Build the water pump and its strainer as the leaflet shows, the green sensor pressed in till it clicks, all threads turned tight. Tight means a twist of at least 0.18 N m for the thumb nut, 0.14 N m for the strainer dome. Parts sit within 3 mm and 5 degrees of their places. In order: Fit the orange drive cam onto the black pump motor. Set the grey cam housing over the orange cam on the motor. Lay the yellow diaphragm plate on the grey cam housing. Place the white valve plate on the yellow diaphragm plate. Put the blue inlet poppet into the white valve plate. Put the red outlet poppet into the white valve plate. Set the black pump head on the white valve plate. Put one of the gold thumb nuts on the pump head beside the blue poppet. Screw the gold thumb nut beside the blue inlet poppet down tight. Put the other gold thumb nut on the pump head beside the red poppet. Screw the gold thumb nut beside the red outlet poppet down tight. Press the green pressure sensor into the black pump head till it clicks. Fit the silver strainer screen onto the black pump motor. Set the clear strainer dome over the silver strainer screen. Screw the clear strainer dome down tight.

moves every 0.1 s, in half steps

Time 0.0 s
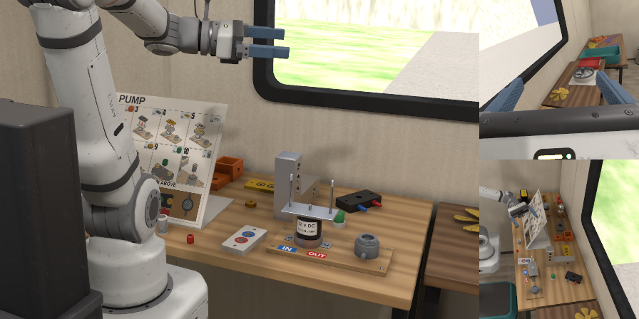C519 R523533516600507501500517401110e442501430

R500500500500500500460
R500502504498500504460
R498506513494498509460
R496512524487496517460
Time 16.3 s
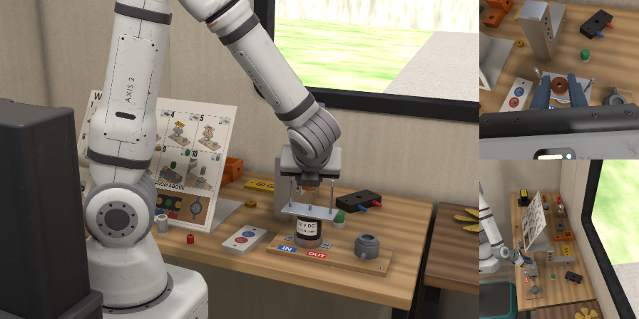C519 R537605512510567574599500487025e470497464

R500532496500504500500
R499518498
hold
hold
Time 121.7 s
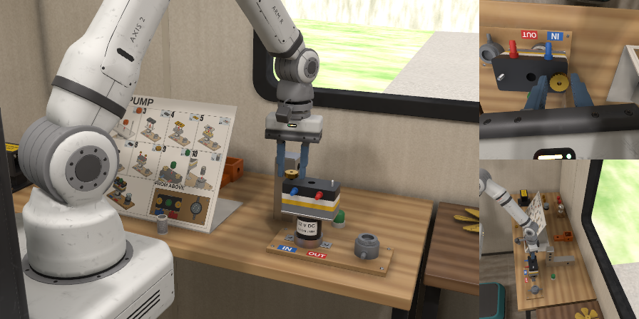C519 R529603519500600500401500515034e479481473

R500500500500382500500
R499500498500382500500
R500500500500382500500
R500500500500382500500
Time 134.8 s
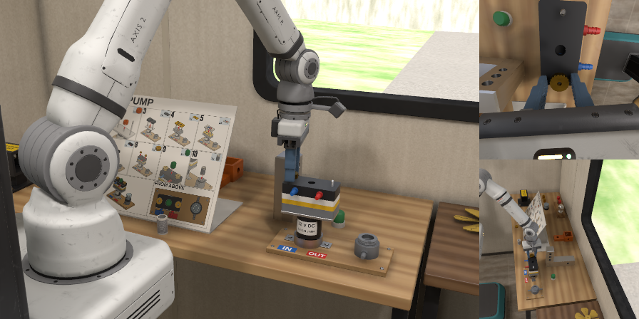C519 R529604519500600500484500401035e479481473

R499500498500382500500
R500500500500390500480
R501500502500432500500
R500500500500476500500
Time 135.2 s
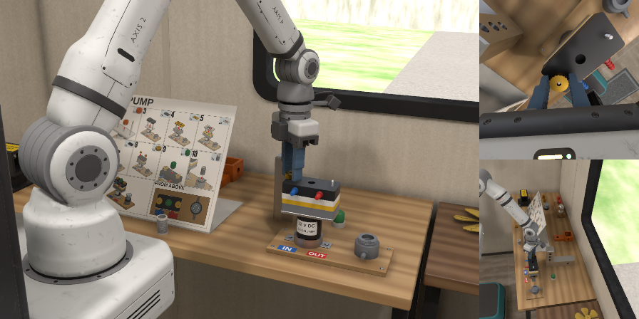C519 R529604519500600500546500411027e479481474

hold
hold
hold
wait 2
R499500498500550500500
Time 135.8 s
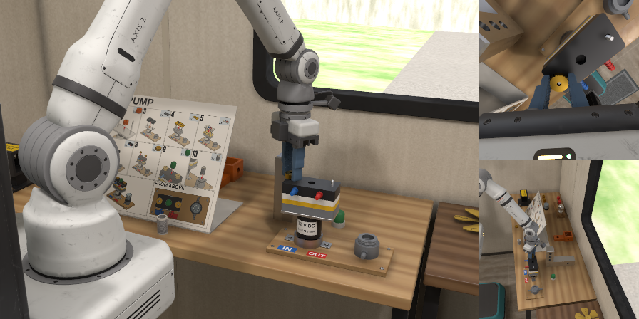C519 R529604519500600500543500409026e479481474

R499500498500600500500
R499500498500616500500
R499500498500616500500
R500500500500618500500
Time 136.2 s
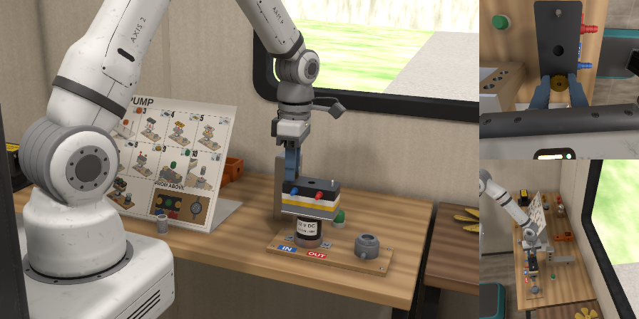C519 R529604519500600500458500409026e479481473

R500500500498618501500
R500500500498618501500
R500500500498618501500
R500500500498618501500
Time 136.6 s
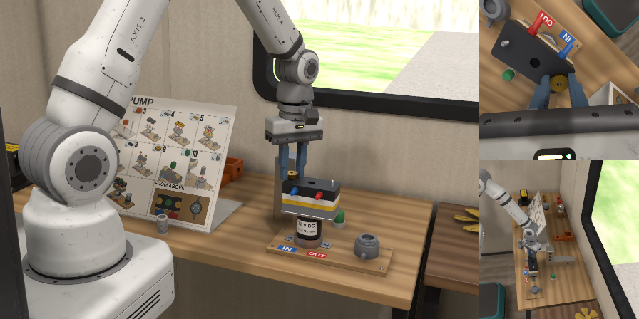C519 R529604519500600501403500475026e479481473

R500500500498618501500
R501500502498620501500
R501500502498620501500
R501500502500618500500
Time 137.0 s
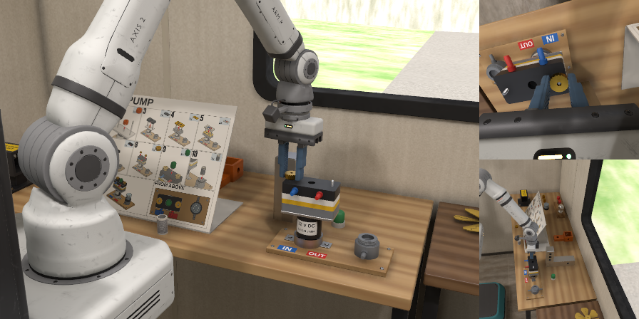C519 R529604519500600500420500560026e479481474

R501500502500618500500
R503500501500618500500
R503500501500618500500
R503500501500618500500
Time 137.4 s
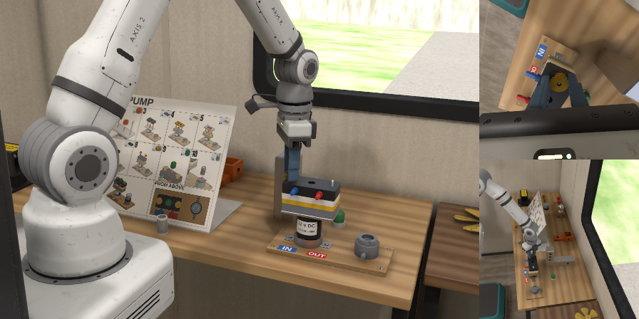C519 R529604519500600500497500600026e479481473

R502500499498618501500
R502500499498618501500
R502500499498618501500
R502500499497618499500
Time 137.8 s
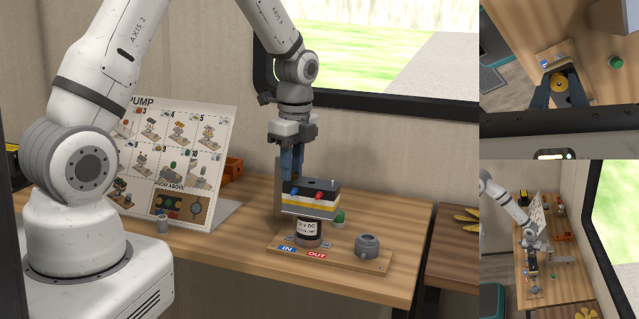C519 R529604519500600501576500566026e479481473

R502500499497618499500
R502500499498618501500
R501500497500620500500
R501500497498620501500
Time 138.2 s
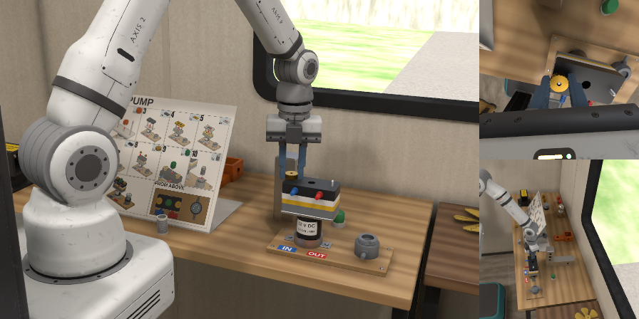C519 R529604519500600500598500482026e479481474

R501500497498610501510
R501500497500568500509
R501500497500524500500
hold
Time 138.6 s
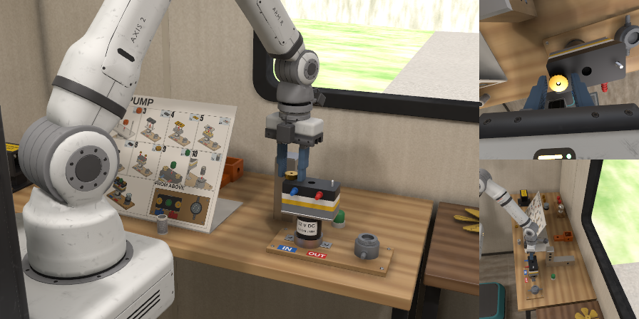C519 R529604519500600500583500444036e479481473

R500500500500492500500
R498500501500454500500
R498498501500414500500
R500498500500394500500
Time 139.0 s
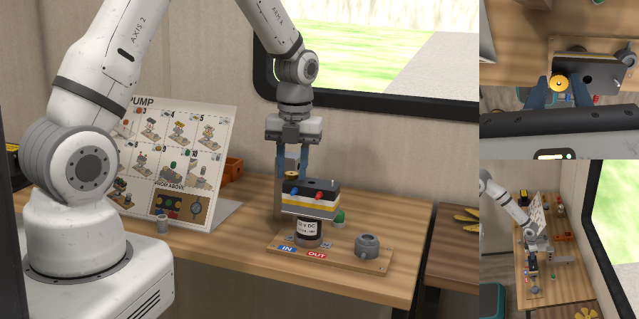C519 R529604519500600500599500484035e479481474

R500500500500390500500
R500500500501390502500
R500500500501390502500
R500500500500390500500
